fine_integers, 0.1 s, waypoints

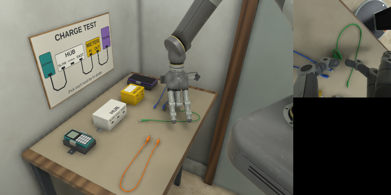R 559 -20 31, -13 6 -99, -90 41 15, 14, tips 0 -20 158, 30 121 160, 0 18 160, -30 121 160. Base. Camera -57 481 591, 73 -42 -54, -51 -86 0
55862,-1977,3131,16506,-25748,-1909,1420,0,-1998,15789,3034,12142,15992,0,1752,16015,-3034,12141,15993,0,0,0

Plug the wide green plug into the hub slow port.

55851,-1958,3076,16479,-25749,-1909,1324,0,-1958,15704,3034,12440,15694,0,1729,15955,-3034,12439,15695,61,0,0
